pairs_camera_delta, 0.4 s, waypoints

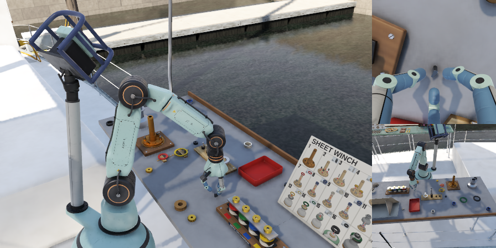R 125 267 1356, 5 87 49, -40 -43 81, 31, tips 0 -23 147, 21 12 147, -21 12 146. Base. Camera 941, -5 -87 -49

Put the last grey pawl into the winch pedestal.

position x=-1 y=+2 z=+0 rotation rx=+1.6 ry=+26.8 rz=+14.9 grip=-9 thumb thumb_x=+0 thumb_y=+3 thumb_z=+0 index index_x=-3 index_y=-2 index_z=+0 middle middle_x=+4 middle_y=-3 middle_z=+0 | base forward=+0 left=+0 turn_left=+0.0
